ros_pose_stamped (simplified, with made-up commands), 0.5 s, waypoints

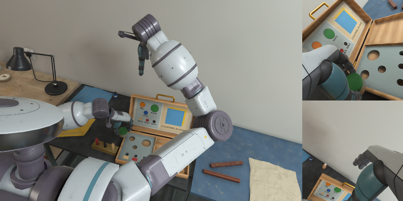R 675 -163 557, 0 0 -100, 100 0 0, 119, tips 21 -14 152, 30 130 154, 6 130 155. L 606 -71 107, 0 0 -100, -72 69 -1, 48, tips 21 -22 153, 30 -91 155, 6 -90 154. Base. Camera -163 -361 1096, 73 13 -67, 25 -97 8
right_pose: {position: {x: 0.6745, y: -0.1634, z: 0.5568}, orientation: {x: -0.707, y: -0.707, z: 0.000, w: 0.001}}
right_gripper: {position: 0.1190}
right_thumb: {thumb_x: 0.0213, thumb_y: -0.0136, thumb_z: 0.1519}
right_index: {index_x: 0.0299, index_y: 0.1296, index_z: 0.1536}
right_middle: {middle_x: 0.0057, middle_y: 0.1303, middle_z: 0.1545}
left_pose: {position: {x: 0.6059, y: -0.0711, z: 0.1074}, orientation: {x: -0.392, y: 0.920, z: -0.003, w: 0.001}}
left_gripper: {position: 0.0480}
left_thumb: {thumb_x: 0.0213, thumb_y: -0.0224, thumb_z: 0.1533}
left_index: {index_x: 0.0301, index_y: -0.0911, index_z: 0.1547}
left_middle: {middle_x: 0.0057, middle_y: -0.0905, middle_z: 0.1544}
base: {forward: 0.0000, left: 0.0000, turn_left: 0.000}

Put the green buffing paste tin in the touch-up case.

right_pose: {position: {x: 0.6744, y: -0.1632, z: 0.5567}, orientation: {x: -0.707, y: -0.707, z: -0.001, w: 0.001}}
left_pose: {position: {x: 0.6109, y: -0.1899, z: 0.1102}, orientation: {x: -0.391, y: 0.920, z: -0.003, w: 0.001}}
left_gripper: {position: 0.0338}
left_thumb: {thumb_x: 0.0213, thumb_y: -0.0280, thumb_z: 0.1524}
left_index: {index_x: 0.0296, index_y: -0.0870, index_z: 0.1536}
left_middle: {middle_x: 0.0057, middle_y: -0.0875, middle_z: 0.1534}
base: {forward: 0.0000, left: 0.0001, turn_left: 0.000}
